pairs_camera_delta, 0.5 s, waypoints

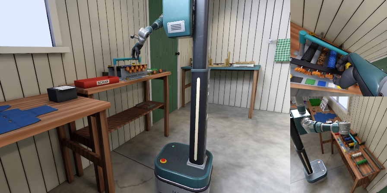R -80 -335 1406, 2 97 23, -61 -17 77, 30, tips 15 24 125, 23 69 125, 6 69 125, -10 40 66, -21 39 59. Base. Camera 1015, -4 -97 -25

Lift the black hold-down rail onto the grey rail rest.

position x=+9 y=+12 z=+41 rotation rx=+0.3 ry=-14.8 rz=-5.0 grip=-1 thumb thumb_x=+0 thumb_y=+0 thumb_z=-1 index index_x=+0 index_y=+0 index_z=+0 middle middle_x=+0 middle_y=+0 middle_z=+0 ring ring_x=+0 ring_y=+0 ring_z=+0 little little_x=+0 little_y=+0 little_z=+0 | base forward=+0 left=+0 turn_left=+0.0
